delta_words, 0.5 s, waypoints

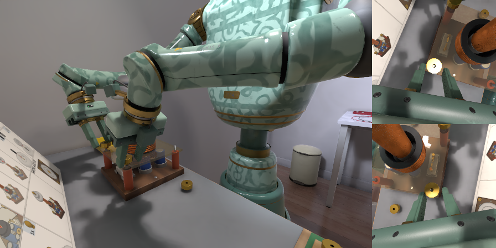R -256 163 483, 42 88 -21, -44 0 -90, 34. L -133 164 363, -35 89 30, 67 1 74, 35. Base. Camera 1046, 0 23 97, 100 2 0

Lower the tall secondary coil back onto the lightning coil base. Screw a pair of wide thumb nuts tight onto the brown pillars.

R right 9 down 1 away 4 tipaway 0 close 1 L left 10 down 1 tipaway 0 close 1 B500500500
